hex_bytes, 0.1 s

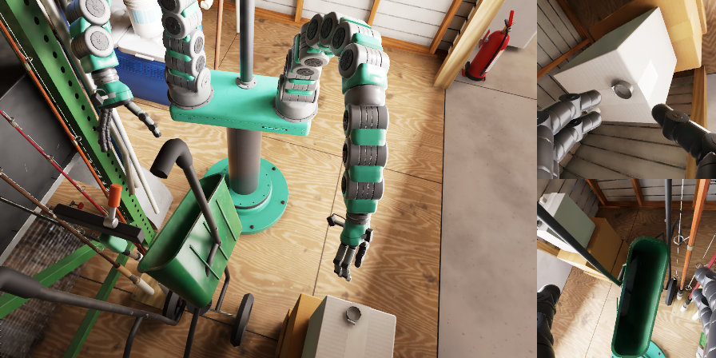R -317 762 595, 31 73 -61, -94 31 -10, 126, tips 0 -75 146, 12 74 147, -12 74 147. L 273 910 309, 4 83 -56, 71 37 60, 48, tips 0 33 145, 12 -32 146, -12 -32 146. Camera 1926, 5 84 54, 100 -6 0

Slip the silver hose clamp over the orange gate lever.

8008018008008008000008008008008008008008008008007E47F388683A78C9468AD800800800800800800800800800
